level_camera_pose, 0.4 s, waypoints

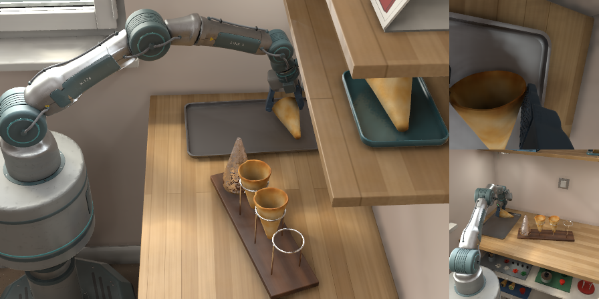R 229 1234 1615, 32 94 15, 95 -30 -11, 82. Base. Camera 1291, 0 66 75, 100 0 0
R557808654532594515595470489082 B500500500

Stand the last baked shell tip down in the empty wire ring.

R557808654532593515595469489079
